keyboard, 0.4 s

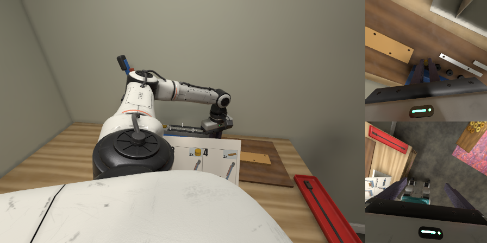R 372 105 -94, 0 100 0, 18 0 -98, 128. L 144 512 571, 0 100 0, -91 0 -41, 15. Base. Head 80 32. Camera 565, 0 53 85, 100 0 0

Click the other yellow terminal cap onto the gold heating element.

L> a67 r50 w34 q17 x15
